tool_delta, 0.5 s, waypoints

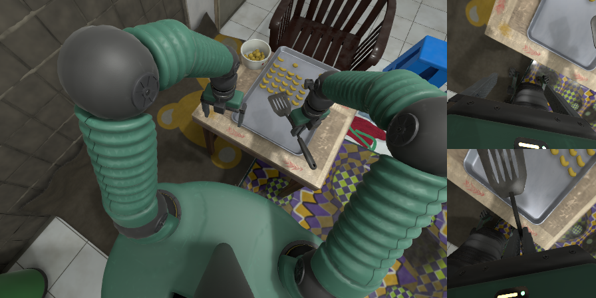R 267 688 334, 0 100 -1, 95 0 32, 8. L -1 637 363, 0 100 0, 95 0 -32, 110. Base. Camera 1475, 0 93 36, 100 0 0

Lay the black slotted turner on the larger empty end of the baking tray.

R620539599499501476492 L500500500500500500500 B500500500
